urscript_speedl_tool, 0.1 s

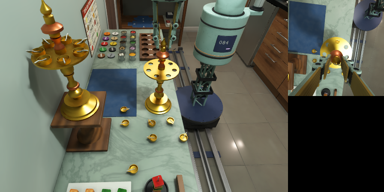R 83 349 672, 0 100 0, 100 0 1, 35. Camera 726, 1 70 71, 100 -1 0

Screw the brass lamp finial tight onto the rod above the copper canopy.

speedl(in_tool([0.000, 0.000, 0.000, 0.00, 0.01, -1.52]), a=5)
rq_move(204)
